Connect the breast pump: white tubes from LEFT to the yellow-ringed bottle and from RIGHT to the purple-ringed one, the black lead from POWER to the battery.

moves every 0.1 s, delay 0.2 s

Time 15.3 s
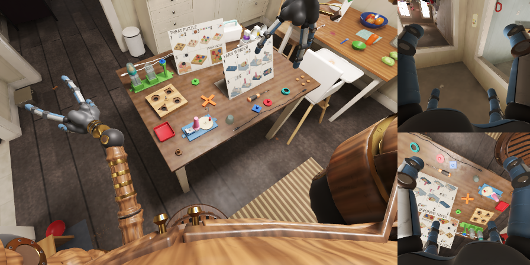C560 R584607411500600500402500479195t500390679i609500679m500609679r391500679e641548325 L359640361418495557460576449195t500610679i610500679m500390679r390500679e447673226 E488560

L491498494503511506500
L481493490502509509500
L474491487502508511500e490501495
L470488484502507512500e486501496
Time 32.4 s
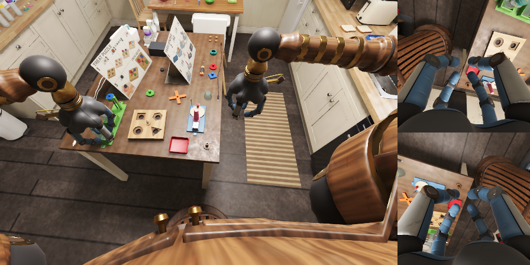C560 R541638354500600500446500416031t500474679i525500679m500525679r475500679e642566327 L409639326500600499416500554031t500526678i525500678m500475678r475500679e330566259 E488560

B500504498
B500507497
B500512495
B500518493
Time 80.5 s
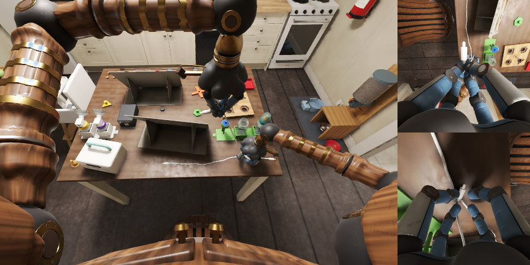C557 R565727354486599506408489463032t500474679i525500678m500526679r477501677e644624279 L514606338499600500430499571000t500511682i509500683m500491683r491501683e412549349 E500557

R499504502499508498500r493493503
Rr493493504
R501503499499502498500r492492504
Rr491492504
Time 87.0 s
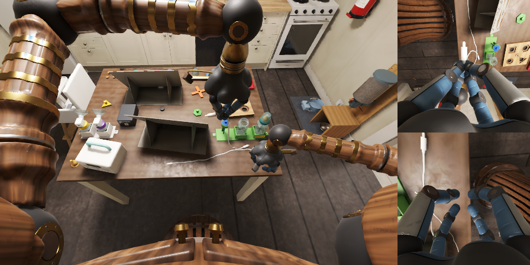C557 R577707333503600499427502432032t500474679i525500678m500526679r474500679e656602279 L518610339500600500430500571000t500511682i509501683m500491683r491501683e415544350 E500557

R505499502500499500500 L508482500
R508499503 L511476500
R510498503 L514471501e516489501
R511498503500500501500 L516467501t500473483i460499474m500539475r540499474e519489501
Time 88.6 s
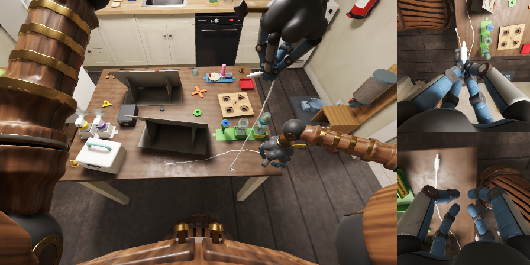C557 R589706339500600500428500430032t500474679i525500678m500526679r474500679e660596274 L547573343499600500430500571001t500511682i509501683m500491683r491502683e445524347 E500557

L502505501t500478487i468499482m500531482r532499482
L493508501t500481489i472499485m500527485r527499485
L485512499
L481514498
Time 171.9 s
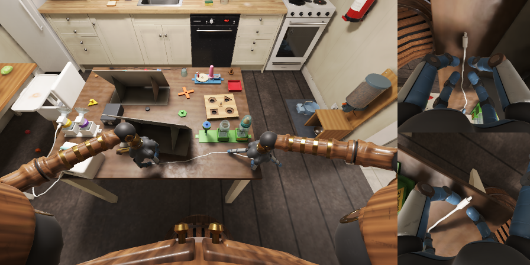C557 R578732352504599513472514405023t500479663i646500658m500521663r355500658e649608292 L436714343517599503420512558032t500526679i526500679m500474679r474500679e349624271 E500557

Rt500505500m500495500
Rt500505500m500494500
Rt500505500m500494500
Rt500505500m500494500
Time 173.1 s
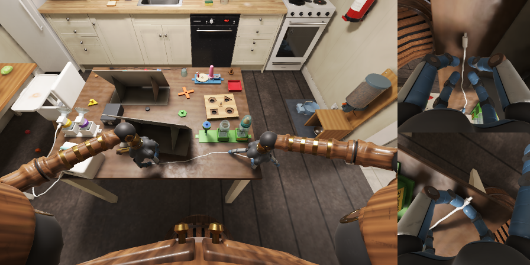C557 R578732352504599513472514405005t500487663i636500666m500512663r363500664e649608292 L436714343517599503420512558032t500526679i526500679m500474679r474500679e349624271 E500557

Ri492500505r508500505
Ri492500505r508500505
R501500499
hold
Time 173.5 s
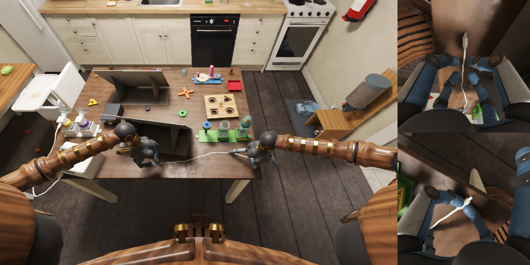C557 R578732352503599514472514405005t500487663i626500672m500512663r365500665e649608292 L436714343517599503420512558032t500526679i526500679m500474679r474500679e349624271 E500557

hold
R500498499i499500500r508500505
R500494499
R499488500i498500500r508500505
R497482499500500499500i497500501r507500504 L500500499501501500500
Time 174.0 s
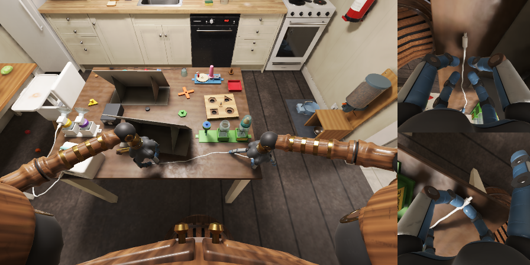C557 R578732352503599514472514405005t500487663i621500675m500512663r367500667e649607291 L436714343517599503420512558032t500526679i526500679m500474679r474500679e349624271 E500557

R494474499i496500502r506500504
R492467499499499499500r506500503 L500499499500501500500
R490460498499498500500r506500503
R487455499499497500500r506500503 L500500500500501500500
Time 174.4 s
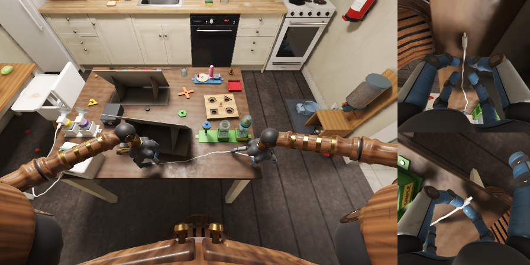C557 R577724352504599514472514405005t500487663i618500676m500512663r376500672e650603292 L436715343517599503420512559032t500526679i526500679m500474679r474500679e349623271 E500557

R486453498498496500500
R485451498498496500500 L500500499500501500500
R483451499498496500500
R481451499498497500500 L501500499500501500500
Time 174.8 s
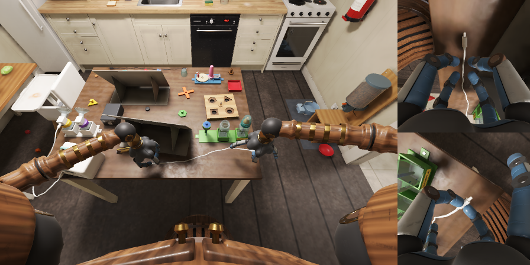C557 R572705352504599513476513404005t500487663i616500677m500512663r383500676e652592297 L436715343517599503421512560032t500526679i526500679m500474679r474500679e349623272 E500557

R479452498498497500500
R478453498498496500500 L500500499501501500500
R477453498498496500500
R476453498498497500500 L500500499500501500500
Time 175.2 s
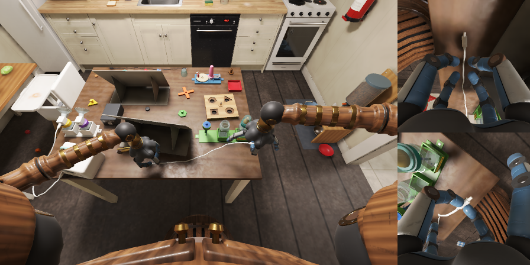C557 R564683351503599511481511402005t500487663i616500677m500512663r384500676e652580303 L436715343517599502422512561032t500526679i526500679m500474679r474500679e349623272 E500557

R474454498498497500500
R473455498498497500500 L500500499500501500500
R471457498498497500500
R469458498498496501500 L500500499
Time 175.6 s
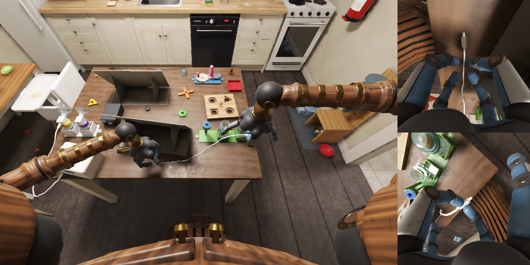C557 R553663350503600509487509401005t500487663i616500677m500512663r384500677e647569311 L436715343517599502423512562032t500526679i526500679m500474679r474500679e349623272 E500557

R467460497498496501500 L501501499
R465461497498497500500 L501501499500501500500
R464462497498497500500 L500501499
R464463498498497501500e470479524 L500501499
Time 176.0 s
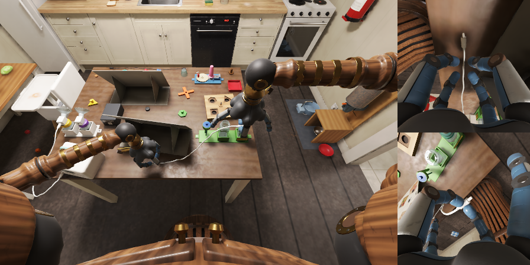C557 R540644349502600507492507401005t500487663i616500677m500512663r384500677e639560321 L436716343517599502423512563032t500526679i526500679m500474679r474500679e350623272 E500557

R463464497498497501500 L500501499
R463465496498497500500 L500501499
R462467497498496500500
R461469497499496501500e463485520 L501501498
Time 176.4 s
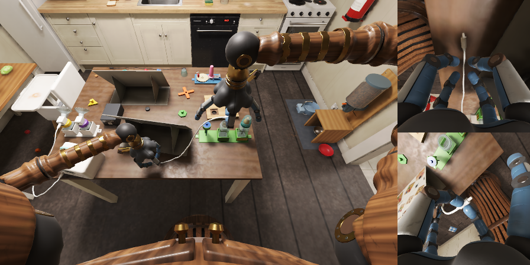C557 R524628348502600504496504400005t500487663i616500677m500512663r384500677e626551332 L436716343517599502424512563032t500526679i526500679m500474679r474500679e350623272 E500557

R461471497499497501500e463485518
R462471496498497501500e463486516 L501501499
R465475496498497501500e467488513 L501501499
R471479497499497501500e471491510
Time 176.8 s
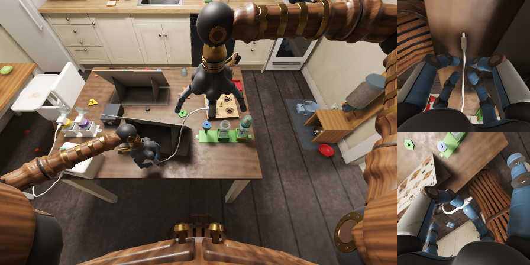C557 R506614347502600503502503400005t500487663i616500677m500512663r384500677e609543341 L436717343517599502424512563032t500526679i526500679m500474679r474500679e350623272 E500557

R481484498 L501500499
R489489498500499501500
R496495498
R500499498
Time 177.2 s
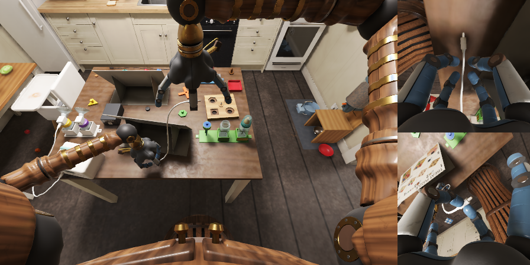C557 R493604346502600500506500400005t500487663i616500677m500512663r384500677e597538345 L437718343517599502424512563032t500526679i526500679m500474679r474500679e351623272 E500557

hold
hold
hold
hold
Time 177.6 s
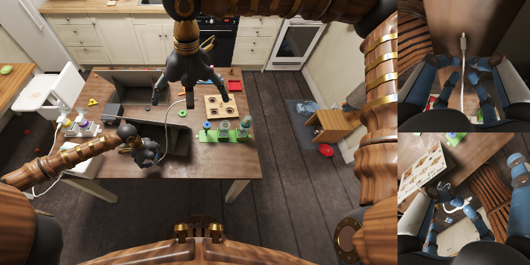C557 R492603346501600500506500400005t500487663i616500677m500512663r384500677e595538346 L437718343517599502424512563032t500526679i526500679m500474679r474500679e350624272 E500557

R502499499
R504499499 L502498498
hold
R502500498 L501499499
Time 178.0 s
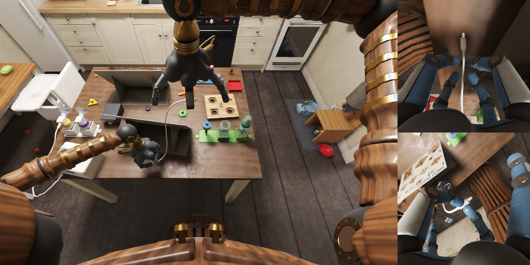C557 R492603346501600500506500400005t500487663i616500677m500512663r384500677e595538346 L437718343517599502424512563032t500526679i526500679m500474679r474500679e351624272 E500557

hold
hold
R501499499
hold
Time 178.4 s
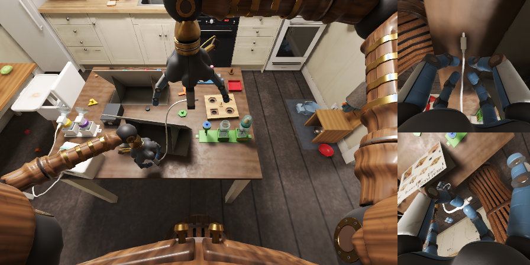C557 R492603346501600500506500400005t500487663i616500677m500512663r384500677e595538345 L437718343517599502424512563032t500526679i526500679m500474679r474500679e350623272 E500557

L501500499
L501503499
L501507498500500499500
L500511498
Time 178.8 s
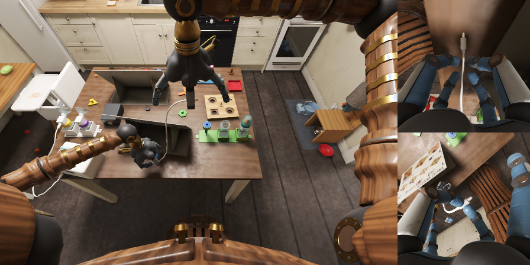C557 R492603346501600500506500400005t500487663i616500677m500512663r384500677e595538345 L437718343517599502424512563032t500526679i526500679m500474679r474500679e351623272 E500557

L499513499501500499500
L499513499
L499511499500499499500
L500508499
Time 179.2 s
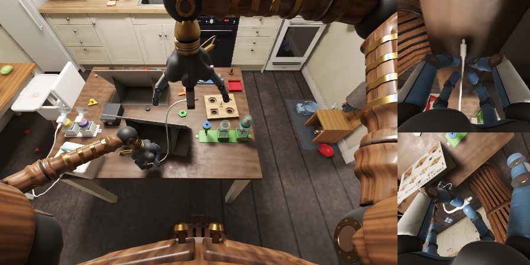C557 R492603346501600500506500400005t500487663i616500677m500512663r384500677e595538345 L436723343518598502424513564032t500526679i526500679m500474679r474500679e351625271 E500557

hold
L501500498
hold
hold
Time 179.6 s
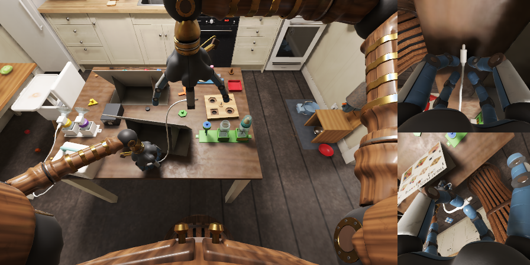C557 R492603346501600500506500400005t500487663i616500677m500512663r384500677e596538345 L436726343520598502424514563032t500526679i526500679m500474679r474500679e352627270 E500557

hold
hold
L502499499501501500500
L504500499501502500500
L505500499500502501500
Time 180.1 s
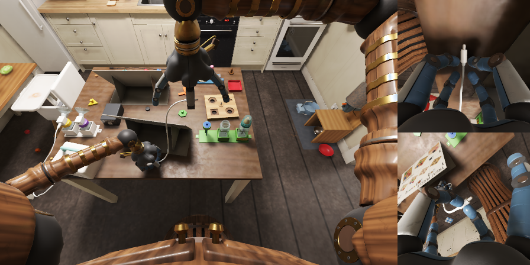C557 R492603346501600500506500400005t500487663i616500677m500512663r384500677e595538345 L436726343519598502424514563032t500526679i526500679m500474679r474500679e352627270 E500557

L505499499500502501500
hold
hold
hold
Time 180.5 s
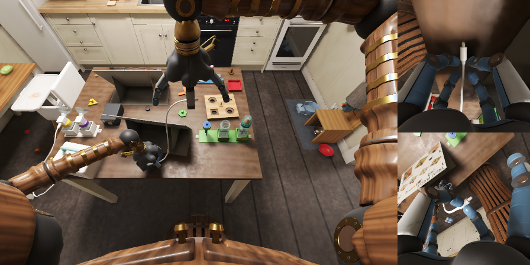C557 R492603346501600500506500400005t500487663i616500677m500512663r384500677e595538345 L437727343519598502425513565032t500526679i526500679m500474679r474500679e353627271 E500557

Lt500499500i498500500m500501500r501500500
Lt500494500i494500500m500505500r505500500
Lm500505500
Lt500494500i494500500m500506500r506500500
Lt500494500i493500500m500506500r506500500
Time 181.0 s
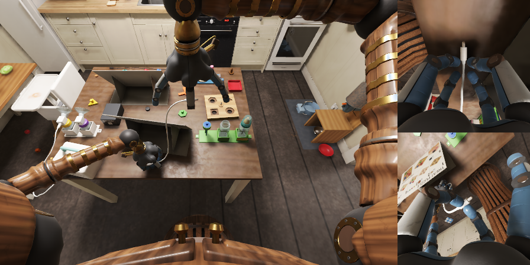C557 R492603346501600500506500400005t500487663i616500677m500512663r384500677e595538346 L437727342519598502425513565026t500522679i523500680m500477679r476500679e353627272 E500557

Lt500494500i493500500m500506500r506500500
Lt500494499i493500499m500506499r506500499
Lt500494499i493500499m500506499r506500499
Lt500494500i493500499m500506500r506500500
